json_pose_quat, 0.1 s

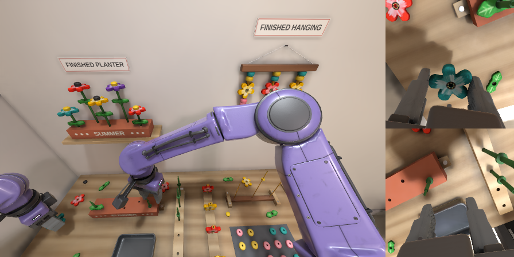R 382 73 170, -2 1 -100, -46 -89 1, 42. L 406 422 108, 0 0 -100, -70 -72 0, 51. Base. Camera 135 -19 642, 78 -18 -60, -22 -97 0
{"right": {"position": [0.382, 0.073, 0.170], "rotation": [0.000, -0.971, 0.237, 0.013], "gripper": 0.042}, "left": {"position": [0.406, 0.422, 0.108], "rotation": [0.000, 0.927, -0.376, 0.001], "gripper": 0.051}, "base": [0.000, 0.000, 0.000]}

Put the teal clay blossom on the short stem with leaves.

{"right": {"position": [0.355, 0.025, 0.185], "rotation": [-0.008, -0.991, 0.126, 0.035]}, "left": {"position": [0.430, 0.366, 0.138], "rotation": [0.004, 0.944, -0.331, 0.002], "gripper": 0.041}}
